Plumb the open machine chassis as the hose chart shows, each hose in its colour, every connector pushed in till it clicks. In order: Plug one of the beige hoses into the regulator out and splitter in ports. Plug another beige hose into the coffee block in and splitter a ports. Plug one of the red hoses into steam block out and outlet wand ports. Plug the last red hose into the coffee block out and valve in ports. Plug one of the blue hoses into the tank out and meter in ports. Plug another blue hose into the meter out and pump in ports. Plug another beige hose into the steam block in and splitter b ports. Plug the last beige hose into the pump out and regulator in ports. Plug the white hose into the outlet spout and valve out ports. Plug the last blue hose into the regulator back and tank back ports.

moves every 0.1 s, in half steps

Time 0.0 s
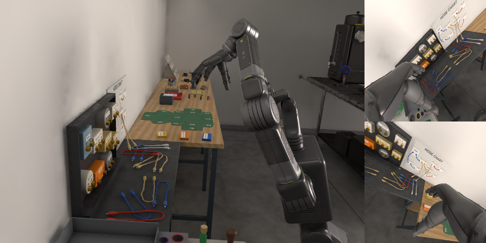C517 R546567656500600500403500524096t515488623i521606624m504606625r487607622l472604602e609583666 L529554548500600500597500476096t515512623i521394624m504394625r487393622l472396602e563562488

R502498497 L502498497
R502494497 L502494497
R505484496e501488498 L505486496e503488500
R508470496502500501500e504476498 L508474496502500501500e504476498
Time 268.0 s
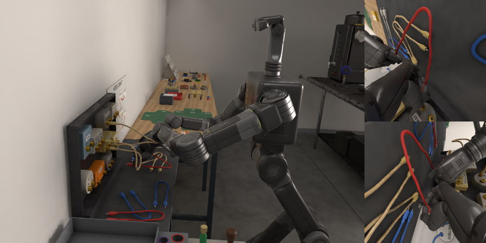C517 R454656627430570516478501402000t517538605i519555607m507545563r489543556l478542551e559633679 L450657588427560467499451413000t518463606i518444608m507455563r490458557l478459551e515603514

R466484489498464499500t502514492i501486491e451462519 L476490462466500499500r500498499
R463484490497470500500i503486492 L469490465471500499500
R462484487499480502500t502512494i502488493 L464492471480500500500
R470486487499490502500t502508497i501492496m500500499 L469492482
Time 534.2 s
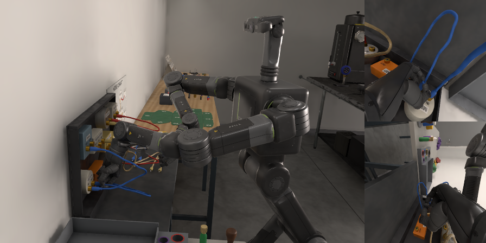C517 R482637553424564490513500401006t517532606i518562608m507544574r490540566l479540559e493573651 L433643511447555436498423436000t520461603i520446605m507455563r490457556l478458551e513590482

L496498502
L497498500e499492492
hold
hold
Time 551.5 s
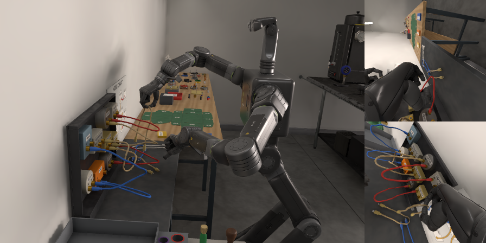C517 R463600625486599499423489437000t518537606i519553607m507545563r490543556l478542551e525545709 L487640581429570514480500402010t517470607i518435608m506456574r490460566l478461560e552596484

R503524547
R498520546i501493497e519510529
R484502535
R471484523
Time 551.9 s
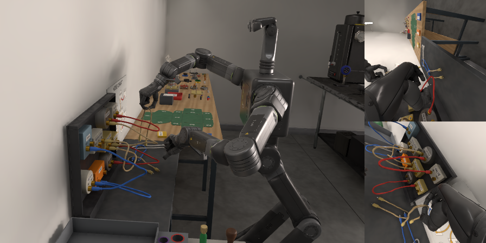C517 R460603633487599499423489437000t518536606i519553608m507545563r490543556l478542551e528548714 L487640581430570514480500402010t517470607i518435608m506456574r490460566l478461560e552596484

R461474516
R460476510
R465492494
R471510476
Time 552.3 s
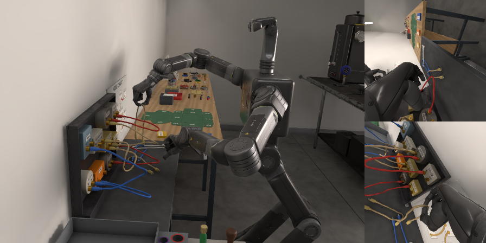C517 R452601633487599499423490437000t518536606i519553608m507545563r490543556l478542551e526548711 L487640581429570514480500402010t517470607i518435608m506456574r490460566l478461560e552596484

R475522467
R477518463
R496502465t501508496e484492471
R516484465
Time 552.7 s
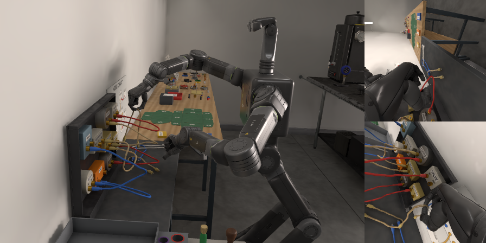C517 R449603625487599499423490437000t518536606i519553608m507545563r490543556l478542551e521549704 L486640581430570514481500402010t517470607i518435608m506456574r490460566l478461560e552596484

R529472464
R532478467
R535492483
R540512503
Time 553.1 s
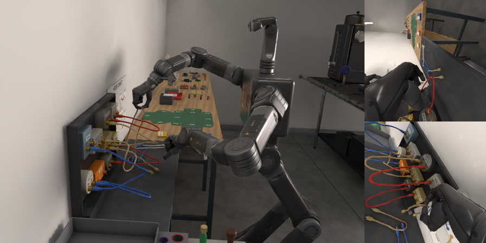C517 R456601620487599499423489437000t518536606i519553608m507545563r490543556l478542551e521546703 L487640581430570514481500402010t517470607i518435608m506456574r490460566l478461560e552596484

R544522515
R543518519
R530502530e520494527
R516484539
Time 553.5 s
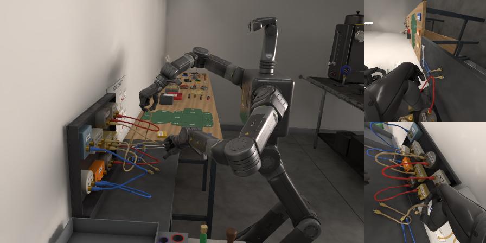C517 R462603625487599499423489437000t518536606i519553608m507545563r490543556l478542551e524546708 L487640581430570514480500402010t517470607i518435608m506456574r490460566l478461560e552596484

R504474545
R499476544
R484492535
R469510525
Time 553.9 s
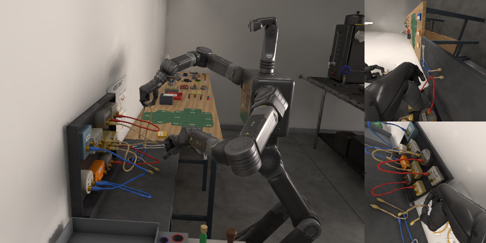C517 R460600633487599499423489437000t518536606i519553608m507545563r490543556l478542551e529546714 L487640581429570514480500402010t517470607i518435608m506456574r490460566l478461560e552596484

R461522516
R458520509
R468494479
R483470453e477482458
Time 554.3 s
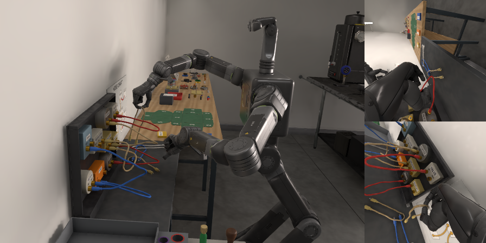C517 R453602631487599499423490437000t518536606i519553608m507545563r490543556l478542551e525549711 L486640581430570514481500402010t517470607i518435608m506456574r490460566l478461560e552596484

R509476457i502492496e489476472
R529502481i502493496
R526510499i500493496
hold
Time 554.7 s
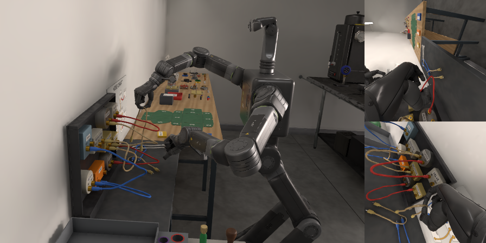C517 R456602627487599499423489437000t518536606i520553608m507545563r490543556l478542551e524546708 L487640581429570514480500402010t517470607i518435608m506456574r490460566l478461560e552596484

R502500504
hold
R503498500
hold
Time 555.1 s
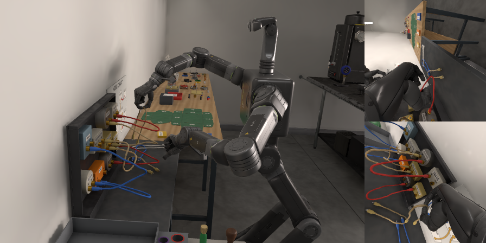C517 R456602627487599499423489437000t518536606i519553608m507545563r490543556l478542551e524546708 L486640581430570514481500402010t517470607i518435608m506456574r490460566l478461560e552596484

hold
R504496501
hold
hold
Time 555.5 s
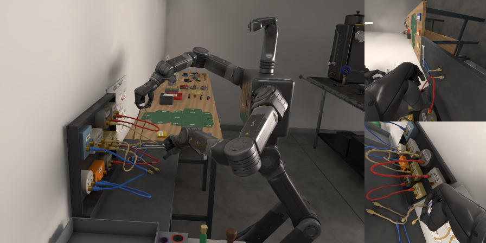C517 R456602627487599499423489437000t518536606i519553608m507545563r490543556l478542551e524546708 L487640581430570514480500402010t517470607i518435608m506456574r490460566l478461560e552596484

R502496501
hold
hold
hold
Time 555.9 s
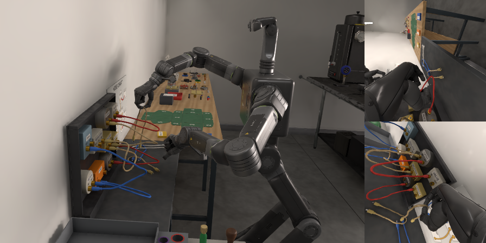C517 R456602627487599499423489437000t518536606i519553608m507545563r490543556l478542551e524546708 L487640581430570514480500402010t517470607i518435608m506456574r490460566l478461560e552596484

hold
hold
hold
hold
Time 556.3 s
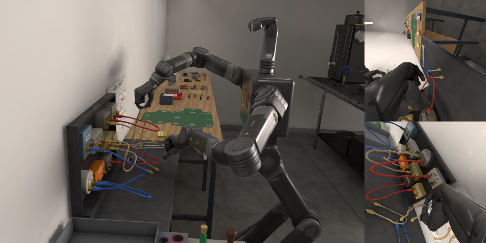C517 R456602627487599499423489437000t518536606i519553608m507545563r490543556l478542551e524546708 L487640581430570514480500402010t517470607i518435608m506456574r490460566l478461560e552596484

hold
hold
hold
R507498518500502500500
R509498534499506502500
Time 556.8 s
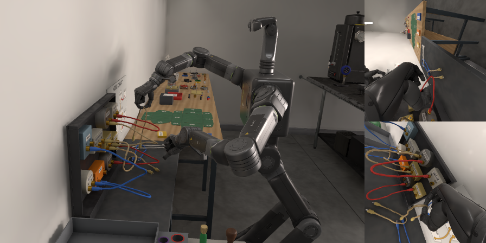C517 R456602628487599499423489437000t518536606i519553608m507545563r490543556l478542551e525546709 L486640581430570514480500402010t517470607i518435608m506456574r490460566l478461560e552596484

R511498543496514502500
R511500543494524501500
R510502537493530502500
R509502532493532502500
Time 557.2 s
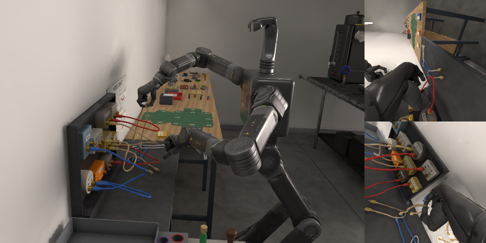C517 R458602636485599498415486450000t518536606i519553608m507545563r490543556l478542551e529547715 L487640581430570514480500402010t517470607i518435608m506456574r490460566l478461560e552596484

R509502529495532504500e514498515
R509502529495532504500e510498510
R508502526495532504500e507500508
R509502524494532505500e506506509
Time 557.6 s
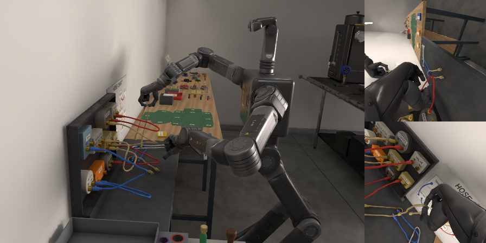C517 R459603642482598498406482471000t518536606i519553608m507545563r490543556l478542551e531547718 L487640581430570514480500402010t517470607i518435608m506456574r490460566l478461560e552596484

R511506523494532505500e502506504
R511506523494532505500
R509508522496532505500
R509508522496532505500
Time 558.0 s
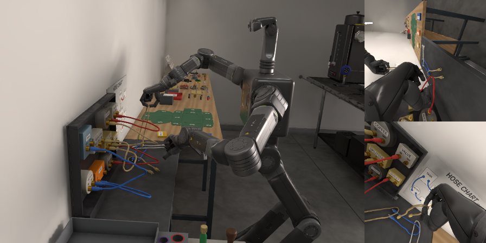C517 R461604647478598498403478494000t518536606i519553608m507545563r490543556l478542551e532548719 L487640581430570514480500402010t517470607i518435608m506456574r490460566l478461560e552596484

R510510520496532505500
R510510520495532506500
R510514520497532508500
R510516520497532508500e488504489
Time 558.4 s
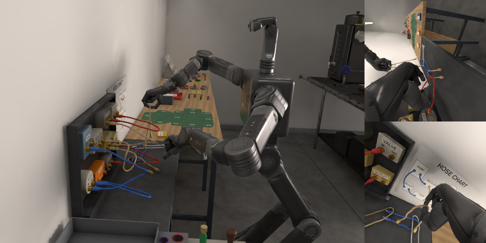C517 R462607651473596500405474517000t518536606i519553608m507545563r490543556l478542551e530551718 L487640581430570514480500402010t517470607i518435608m506456574r490460566l478461560e552596484

R511520518498532506500
R514524515498532506500
R516538512498528506500
R520546507499524504500
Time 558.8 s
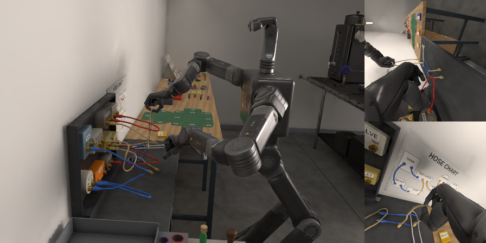C517 R464613654469595505413470538000t518536606i519553608m507545563r490543556l478542551e527553715 L487640581430570514480500402010t517470607i518435608m506456574r490460566l478461560e552596484

R540544487500516503500
R559534467e474516468
R572530454e471514461
R576530452e469516457
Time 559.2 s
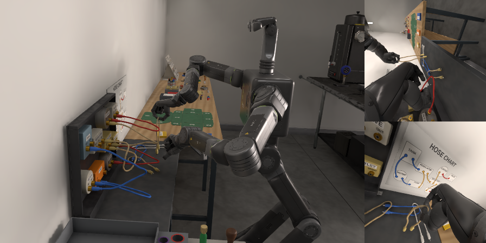C517 R474621649468595507416469544000t518536606i519553608m507545563r490543556l478542551e522558708 L487640581430570514480500402010t517470607i518435608m506456574r490460566l478461560e552596484

R575538453
R571546455500500497500
R565556459498500493500
R561558461494500488500e479550455
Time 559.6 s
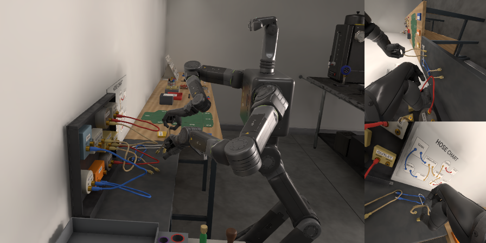C517 R489630639470595507415470544000t518536606i519553608m507545563r490543556l478542551e515566698 L487640581430570514481500402010t517470607i518435608m506456574r490460566l478461560e552596484

R558564466494500485500e483548463
R553570469492500484500e490554470
R546578472489500482500e497558478
R541580475489500482500e501556486
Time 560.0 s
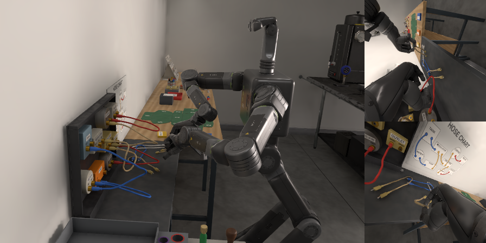C517 R500645632481598501413483546000t518536606i519553608m507545563r490543556l478542551e513577692 L487640581429569514480500402010t517470607i518435608m506456574r490460566l478461560e552596484

R533584482490500480500e505554494
R526586485490500480500e508552499
R518580489492500484500t501509496e509546502
R512570494494498491500t501510495i502491495e510540497
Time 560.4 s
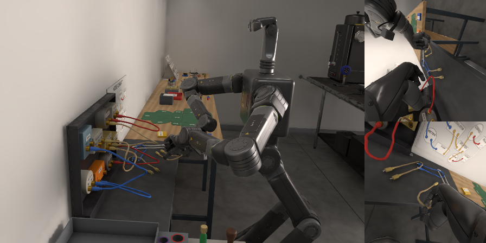C517 R506663628494600495412497546000t518536606i519553608m507545563r490543556l478542551e514588690 L487640581430570514480500402010t517470607i518435608m506456574r490460566l478461560e552596484

R507554498t501512494i502490494e507530498
R504540501498500499500t501510495i502491495e505522496
R502520501t501508496i502493496
R500506503
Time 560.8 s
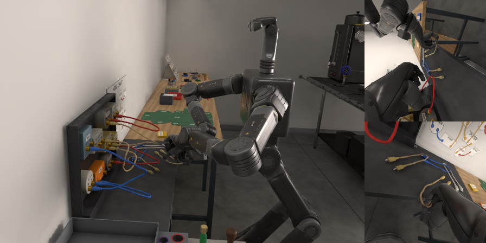C517 R507672627496600493411500546000t518536606i520553608m507545563r490543556l478542551e515593689 L487640581429570514480500402010t517470607i518435608m506456574r490460566l478461560e552596484

Ri501493496
hold
hold
hold
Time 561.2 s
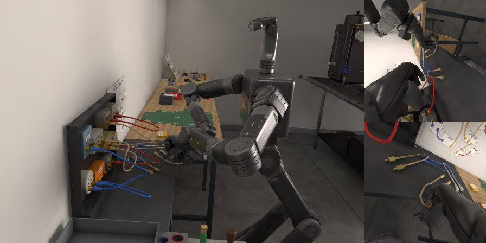C517 R507672628496600493411500546000t518536606i520553608m507545563r490543556l478542551e516593689 L487640581430570514480500402010t517470607i518435608m506456574r490460566l478461560e552596484

hold
R499498502
hold
hold
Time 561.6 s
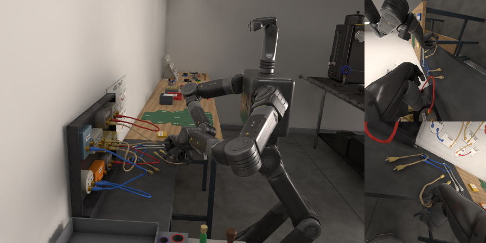C517 R507672628496600493411499546000t518536606i520553608m507545563r490543556l478542551e515593689 L487640581430570514480500402010t517470607i518435608m506456574r490460566l478461560e552596484

R500500503
hold
hold
R502498501
Rt500507497i500495497m500500501r500500501l500499501
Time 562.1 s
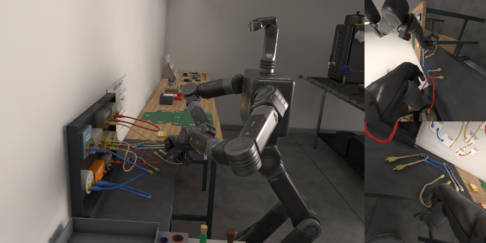C517 R507672628496600493411499546000t518536606i520553608m507545563r490543556l478542551e516593689 L487640581430570514480500402010t517470607i518435608m506456574r490460566l478461560e552596484

Rt500501499i499501499m500499505r500499502l501498502
Rt500495500i499509500m500499509r500498505l500499504
Rt500493501i499511500m500499505r500498508l500499505
Rt500493501i499510500m500500502
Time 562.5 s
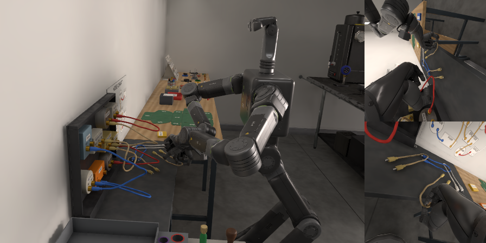C517 R507672628496600493411499546005t517532606i518561607m507544570r490541561l478540555e516593689 L487640581430570514480500402010t517470607i518435608m506456574r490460566l478461560e552596484

Rt500497500i499504500m499500504r500499505
Rr500500502l500500502
Rr500500501
R500486503m500500501 L499496514
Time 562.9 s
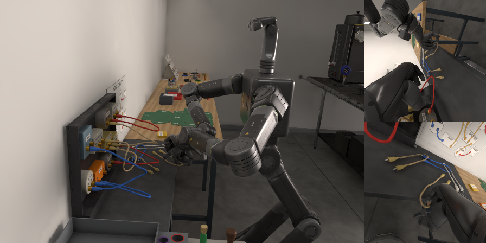C517 R507672628496600493411499546010t517529606i517565607m506543574r490540566l478540558e516593689 L487640581430570514480500402010t517470607i518435608m506456574r490460566l478461560e552596484

R498466506500498500500l501500501 L495490536500502500500
R492452511504492498500 L489484562500508500500
R487450518512484494500e490446513 L484480585500518500500
R485456524519476491500l500499501 L483478600500528500500
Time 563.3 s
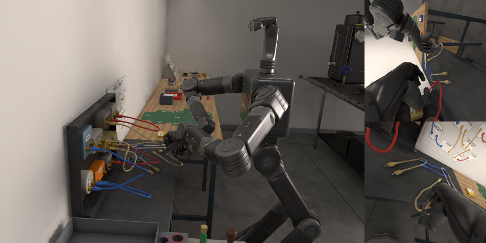C517 R505664630498600497409499541010t517529606i517565607m506543574r490540566l479540559e515586692 L485638592431570518475500403010t517470607i518435608m506456574r490460566l478461560e543599491

R484464525520474493500 L481476603500534500500
R483472527520472493500 L482476599500536500500
R483478527520472493500 L485478594502538501500
R483482527522472494500 L486478589502538501500
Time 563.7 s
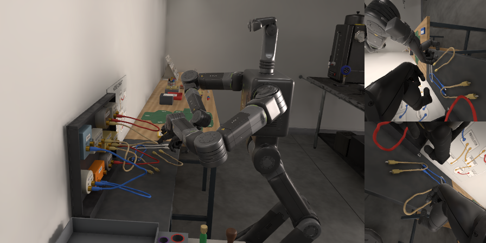C517 R502658635503599511402500522010t517529606i517565607m506543574r490540566l478539560e514576695 L481634613437570535451500413010t517470607i518435608m506456574r490460566l478461560e527599505

R483486527522472497500 L486478586500538500500
R481488526523472499500e498464499 L486476589500538500500
R482492524523472499500 L485476594502538501500
R485492524523472499500 L483476600502536501500
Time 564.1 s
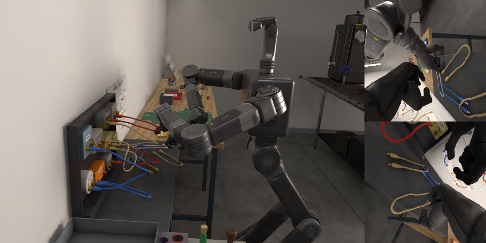C517 R497656641500596528400500502010t517529606i517565607m506543574r490540566l478539560e514569695 L477629632449569551430500429010t517470607i518435608m506456574r490460566l478461560e517598523

R485494524522474501500 L482476601500532500500
R484494525520474503500e506498512 L485476591500524500500
R484496525522472504500e509510522 L489480572
R484496525522472504500e511512526 L493488547
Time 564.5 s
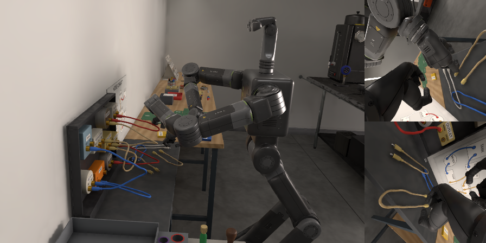C517 R493655647492591542402500483010t517529606i517565607m506543574r490540566l478539560e515568697 L474625651459570559418501442010t517470607i518435608m506456574r490460566l478461560e510597545

R485496524522472504500e513514527 L499494519
R485496524521472505500e514514528 L500496503500500503500
R482498524521472508500e515514531
R480496527520472510500e518512533
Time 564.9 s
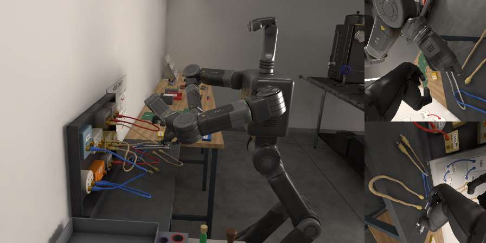C517 R489655653480583553407500463010t517529606i517565607m506543574r490540566l478539560e518570703 L474625654458569559418500442010t517470607i518435608m506456574r490460566l478461560e510596548

R479496529520472510500e521514535
R477498531520474510500e523514539
R473502530519474511500e524516538 L502498497
R475514524514478511500e525530533
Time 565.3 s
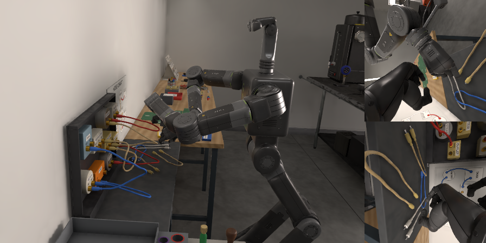C517 R483654660463573558416501446010t517529606i517565607m506543574r490540566l478539560e522573710 L474625654458569559418500442010t517470607i518435608m506456574r490460566l478461560e510596547

R484532515e521544523
R492532507e513538512
R499516502e506520505
R501502498
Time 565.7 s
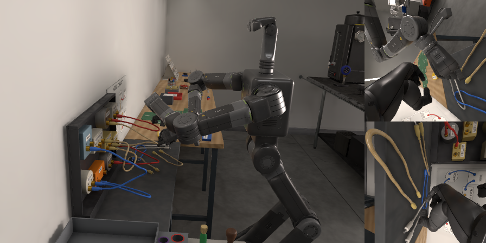C517 R480660662459570558419500442010t517529606i517565607m506543574r490540566l478539560e525580714 L474625654458569559418500442010t517470607i518435608m506456574r490460566l478461560e510596547

R501498498502498501500
hold
R501498498500500500500
hold
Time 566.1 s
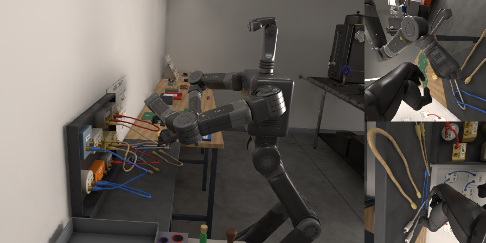C517 R480660662458570558419500441010t517529606i517565607m506543574r490540566l478539560e525580714 L474625654458569559418500442010t517470607i518435608m506456574r490460566l478461560e510596547

hold
R504496495
R502496494 L502498497
hold
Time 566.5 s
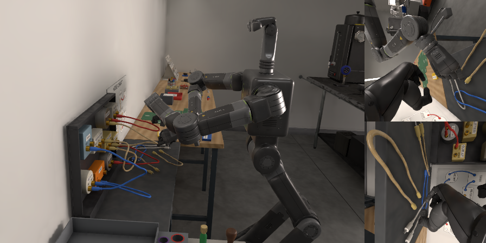C517 R480660662458570558419500441010t517529606i517565607m506543574r490540566l478539560e525580713 L474625654458569559418500442010t517470607i518435608m506456574r490460566l478461560e510596547

R502498497
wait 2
L502496497
Re512518511
Re525538521
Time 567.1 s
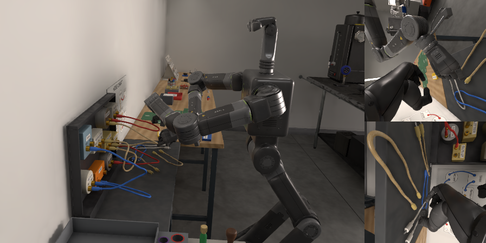C517 R480660662458570558419500441010t517529606i517565607m506543574r490540566l478539560e526582714 L474625654458569559418500442010t517470607i518435608m506456574r490460566l478461560e510596547

Re531546523 L501498498
Re532546521
Re531544518
hold
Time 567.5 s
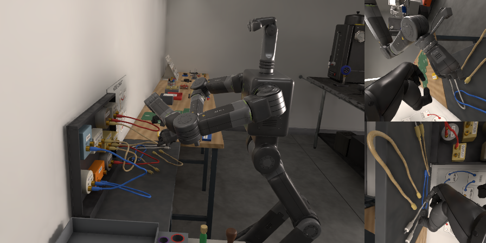C517 R480660662459570558419501442010t517529606i517565607m506543574r490540566l478539560e532591718 L474625654458569559418500442010t517470607i518435608m506456574r490460566l478461560e510596547

hold
hold
R496516502502496501500
R494536505500494503500
